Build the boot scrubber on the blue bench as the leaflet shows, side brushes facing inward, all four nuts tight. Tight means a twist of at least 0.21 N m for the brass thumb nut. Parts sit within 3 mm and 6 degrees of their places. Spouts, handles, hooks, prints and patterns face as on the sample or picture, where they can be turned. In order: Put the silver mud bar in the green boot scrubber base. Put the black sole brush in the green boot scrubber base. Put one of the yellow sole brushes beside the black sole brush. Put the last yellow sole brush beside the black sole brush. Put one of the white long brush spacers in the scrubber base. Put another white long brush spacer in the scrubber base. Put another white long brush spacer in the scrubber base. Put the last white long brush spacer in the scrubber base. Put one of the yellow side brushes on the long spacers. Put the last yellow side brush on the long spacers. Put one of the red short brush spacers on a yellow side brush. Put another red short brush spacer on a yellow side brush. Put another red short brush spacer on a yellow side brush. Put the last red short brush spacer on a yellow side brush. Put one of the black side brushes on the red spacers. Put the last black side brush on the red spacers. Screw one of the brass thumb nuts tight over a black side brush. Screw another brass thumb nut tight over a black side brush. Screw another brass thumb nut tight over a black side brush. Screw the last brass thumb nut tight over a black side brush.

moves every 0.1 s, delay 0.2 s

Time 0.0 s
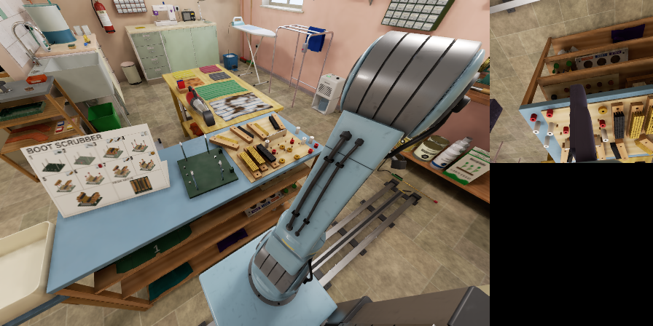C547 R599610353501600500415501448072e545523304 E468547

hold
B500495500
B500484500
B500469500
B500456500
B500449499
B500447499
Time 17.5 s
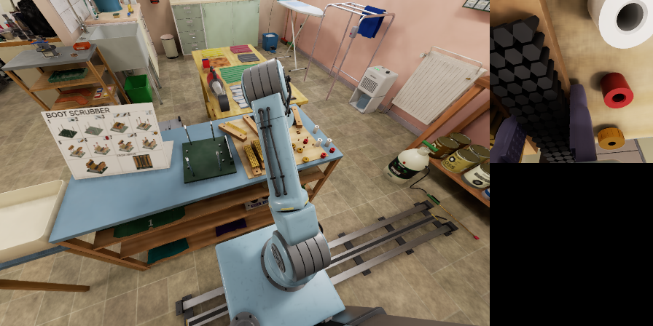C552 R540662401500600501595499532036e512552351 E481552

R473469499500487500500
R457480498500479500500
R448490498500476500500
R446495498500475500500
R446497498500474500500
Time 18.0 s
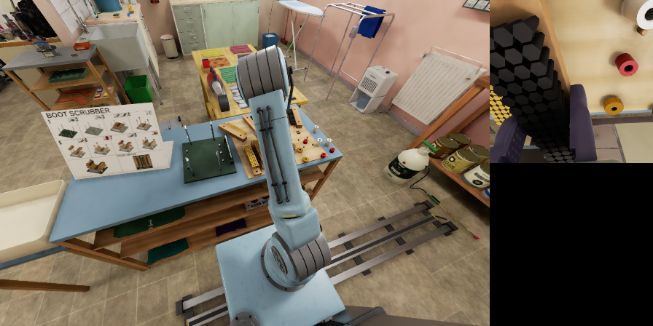C552 R532647400500600501589499546036e508543341 E481552

R444497498500473500500
R446497498500474500500
R445497497500474500500
R445497497500474500500
R447497498500475500500
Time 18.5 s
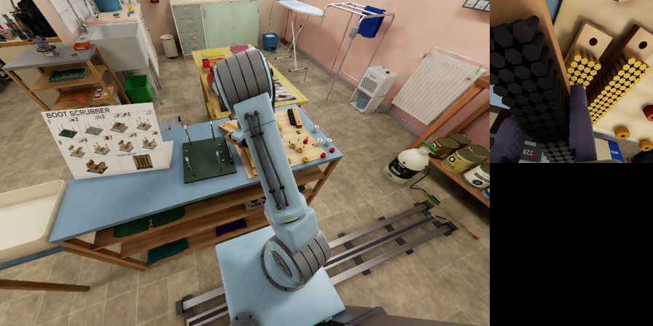C552 R502645399500600501557499582036e499543335 E481552

R447497498500475500500
R446497498500474500500
R445499498499473501500
R448503498500475500500
R460518498500481500500
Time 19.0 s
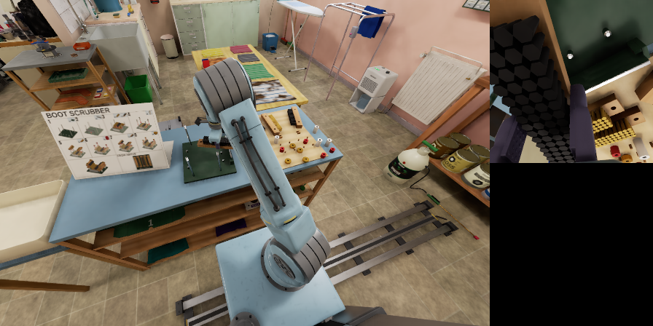C552 R468643398500600501505499600036e489547333 E481552

R475533499500489500500e487522513
R490534501500495501500
R497523500
R500511499
hold
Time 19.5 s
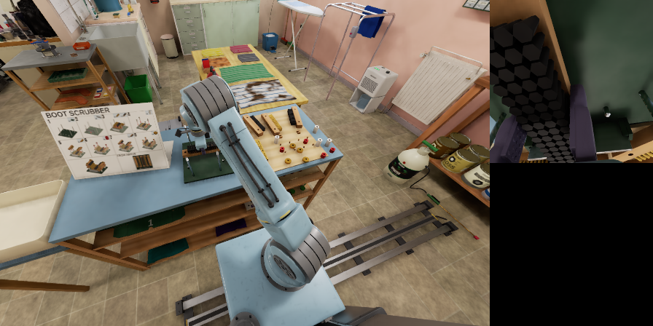C552 R450652397500600501476499597036e481556337 E481552

R501500500
hold
hold
R499501499
R498503498
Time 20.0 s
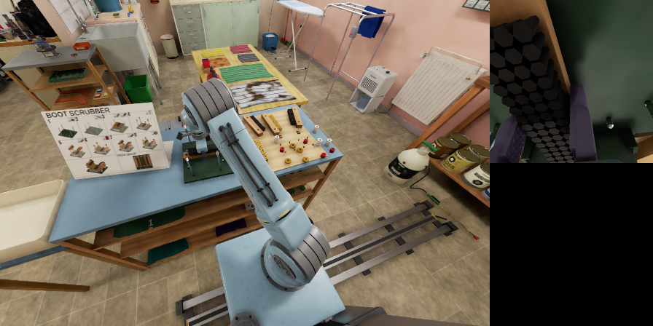C552 R450657397500600501475499597036e480558338 E481552

R499504499
R500504500
R500506500
R500507500
R500508500
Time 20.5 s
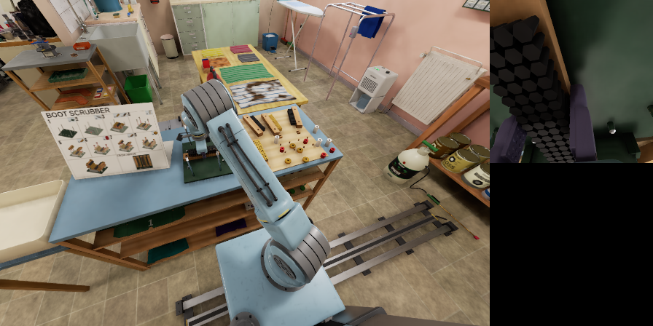C552 R450659397500600501475499597036e480558339 E481552

R500507500
R500504500
hold
hold
R500500500500500500510
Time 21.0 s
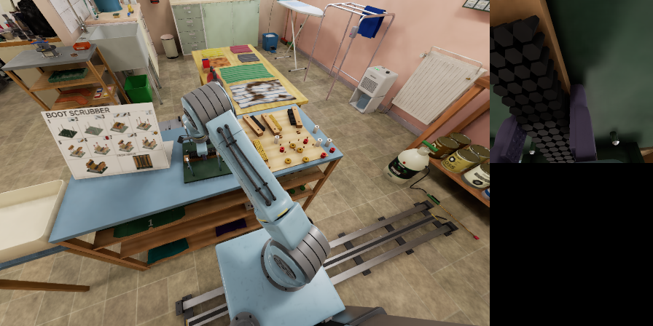C552 R450662397500600501475499597036e479560340 E481552

R500500500500500500507
hold
hold
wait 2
R500488501
R500474501
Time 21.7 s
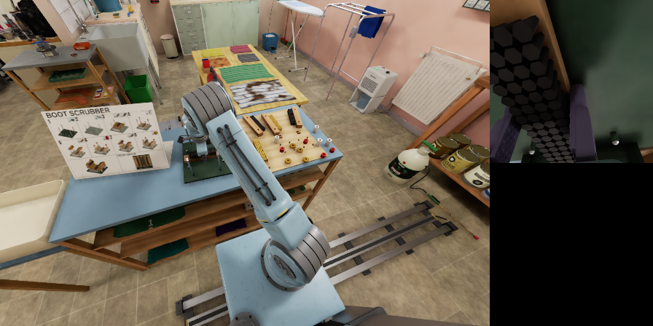C552 R450662397500600501475499597044e479560340 E481552

R501462501500499500500
R503457500500497500500
R516461496500488500500
R530472491500479500500
R540484489500473500500
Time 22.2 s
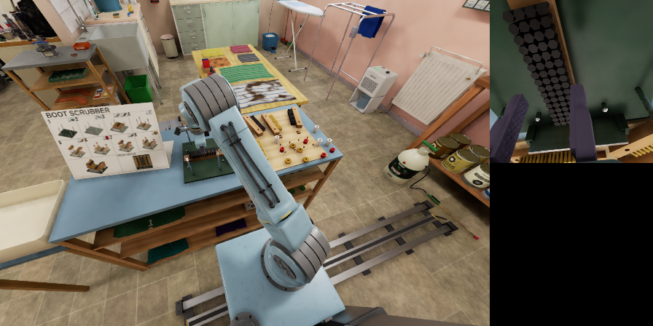C552 R450647397500600501473499596044e483553335 E481552

R542494489500470500500
R541499489500470499500
R542499488500470499500
R543498488500469500500
R542498489499470500500
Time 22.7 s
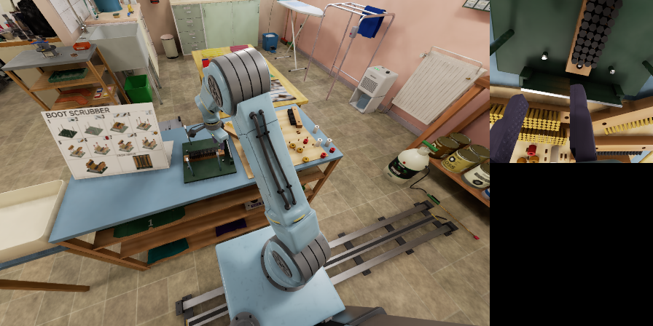C552 R470639392500600501431499572044e499540332 E481552

R542499488499470499500
R541499488500470499500
R543498488500469500500
R542499489500470500500
R540507489500472500500
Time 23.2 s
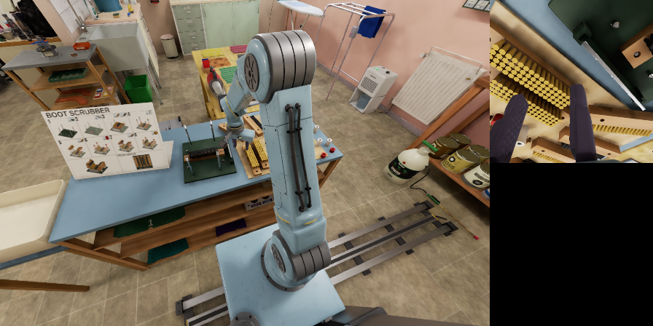C552 R494638385500600501402500522044e516533329 E481552

R537516490500474500500
R523522494500484500500
R509522498500493499500
R502513499
R500504500500500500500
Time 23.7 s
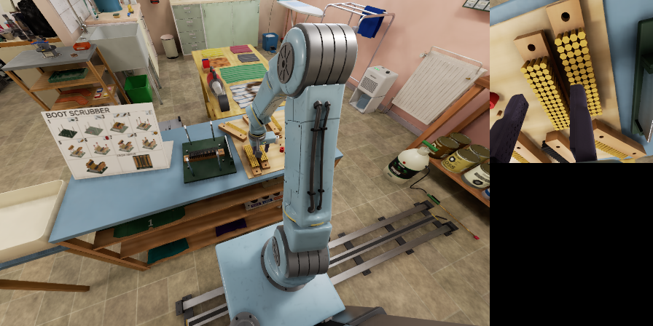C552 R513644380500600501403500474044e528531329 E481552

hold
hold
R500500500
hold
R500501506
R501503516
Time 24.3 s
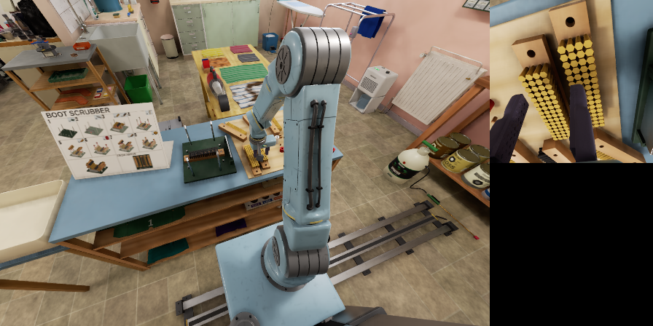C552 R514648380500600501404501473044e528532331 E481552

R502506528
R503509538
R503514534
R502520520
R501522507
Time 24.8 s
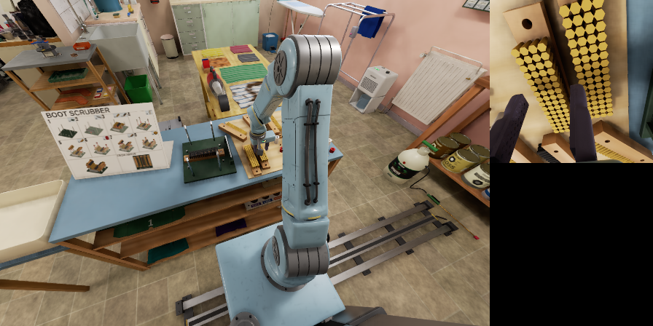C552 R515650391500600501404501473044e528538339 E481552

R500521502
R500520501
R500516500
R501510500
R502504500
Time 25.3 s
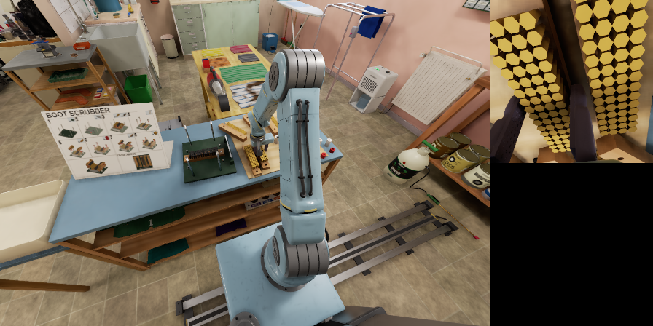C552 R515661396500600501404501473044e527546348 E481552

hold
hold
R500500500500500500460
R500500500500500500460
R500500500500500500460
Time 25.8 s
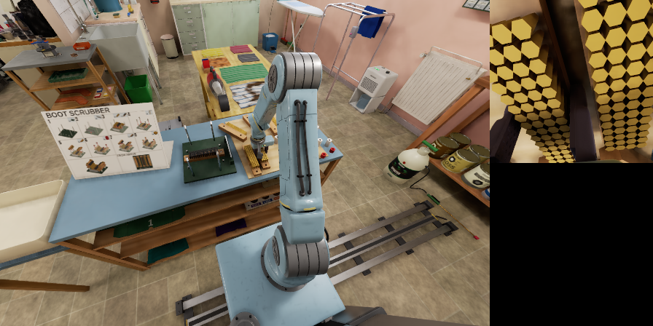C552 R516664396500600501404501473044e527547349 E481552

R500500500500500500463
hold
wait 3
R499500500
hold
hold
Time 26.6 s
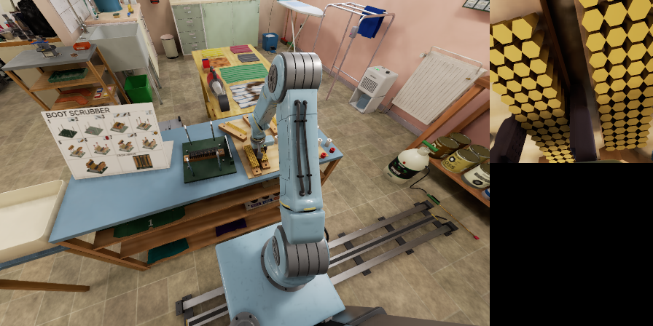C552 R516664396500600501404501473036e527547349 E481552

hold
R500491500
R500481500
R500469500
R498461500500499500500
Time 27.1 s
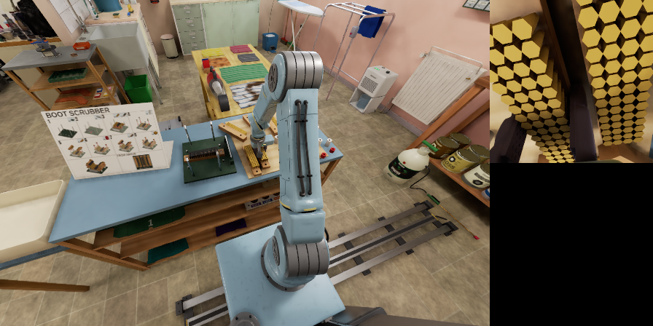C552 R516661396500600501404501473036e527546348 E481552

R490456500500494500500
R480455501500487500500
R468464502500479500500
R460472503500473500500e494497495
R456478504500470500500
